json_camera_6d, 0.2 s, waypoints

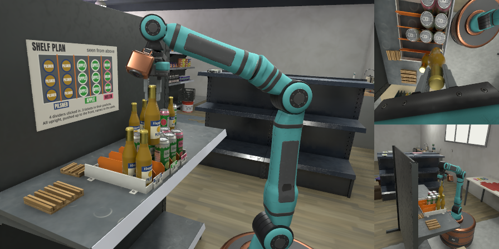R -121 -96 873, -4 96 26, 100 6 -5, 29. Base. Camera 460, 4 -96 -26
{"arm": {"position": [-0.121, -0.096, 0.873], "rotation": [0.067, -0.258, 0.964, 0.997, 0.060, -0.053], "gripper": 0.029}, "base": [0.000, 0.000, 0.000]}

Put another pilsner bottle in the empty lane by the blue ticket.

{"arm": {"position": [-0.120, -0.052, 0.884], "rotation": [0.067, -0.258, 0.964, 0.997, 0.059, -0.053], "gripper": 0.019}, "base": [0.000, 0.000, 0.000]}
